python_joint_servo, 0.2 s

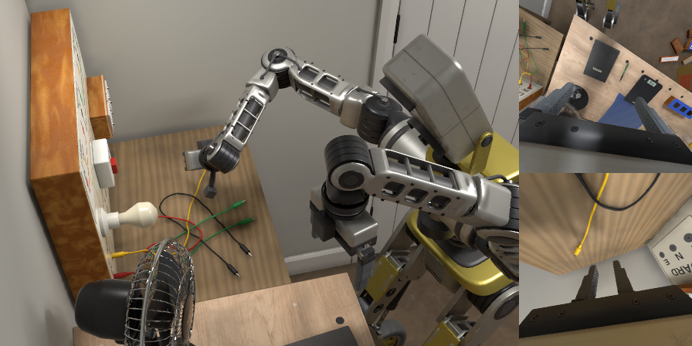R joints 97 75 -111 110 45 -104 137, 394 -518 93, 4 -76 -65, 98 -11 19, 28. L joints 151 12 -131 48 -33 115 -153, 436 162 472, 0 0 -100, 0 100 0, 110. Torso joints 359. Base. Camera 870 705 1367, -33 -61 -72, -87 50 -2
right.servo_j([1.698, 1.306, -1.937, 1.918, 0.794, -1.814, 2.383])
right.gripper.move(0.028)
left.servo_j([2.628, 0.207, -2.289, 0.842, -0.569, 2.010, -2.665])
left.gripper.move(0.110)
torso.move(0.359)
base.move(0.000, 0.000, 0.000)

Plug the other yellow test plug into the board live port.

right.servo_j([1.673, 1.282, -1.921, 1.832, 0.870, -1.885, 2.438])
